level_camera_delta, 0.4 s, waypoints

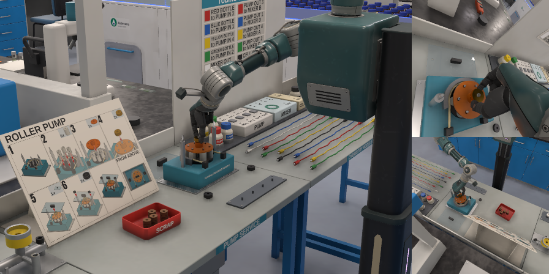R -23 635 1793, 0 100 0, -36 0 93, 13, tips 16 27 125, 15 65 125, 7 45 62, -10 43 56, -22 41 51. Base. Camera 768, 0 33 94, 100 0 0

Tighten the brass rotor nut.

R499500500501588499487t500500500i500501500m500500500r500500500l500500500 B500500500
